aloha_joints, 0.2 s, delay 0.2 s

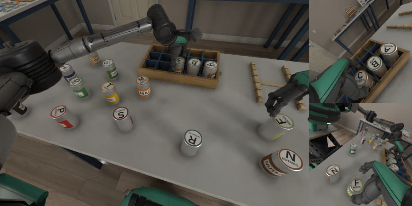R joints 91 67 -80 96 127 -87 -57, 431 -245 934, -28 0 -96, -1 100 1, 74, tips 15 2 124, 24 91 126, 6 92 125, -10 41 66, -21 39 60. L joints 86 37 -77 90 56 -64 41, 632 87 895, 1 -3 -100, -97 26 -2, 46, tips 15 -14 124, 24 -75 126, 6 -74 125, -10 -42 56, -22 -42 51. Torso joints 204. Base. Head 17 43. Camera 152 24 1244, 57 21 -79, 29 -96 -5
[1.507, 0.639, -1.343, 1.568, 0.976, -1.114, 0.724, 0.48, 0.015, -0.014, 0.124, 0.024, -0.075, 0.126, 0.006, -0.074, 0.125, -0.010, -0.042, 0.056, -0.022, -0.042, 0.051, 1.593, 1.176, -1.391, 1.676, 2.214, -1.522, -0.995, 0.77, 0.015, 0.002, 0.124, 0.024, 0.091, 0.126, 0.006, 0.092, 0.125, -0.010, 0.041, 0.066, -0.021, 0.039, 0.060, 0.204, 0.000, 0.000, 0.000, 0.298, 0.751]

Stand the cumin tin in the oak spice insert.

[1.527, 0.639, -1.327, 1.572, 0.995, -1.142, 0.715, 0.69, 0.015, -0.003, 0.123, 0.024, -0.088, 0.125, 0.006, -0.087, 0.125, -0.010, -0.040, 0.059, -0.022, -0.041, 0.052, 1.593, 1.176, -1.390, 1.677, 2.214, -1.522, -0.995, 0.78, 0.015, 0.002, 0.124, 0.024, 0.091, 0.126, 0.006, 0.091, 0.125, -0.010, 0.041, 0.066, -0.021, 0.039, 0.060, 0.204, 0.000, 0.000, 0.000, 0.296, 0.748]
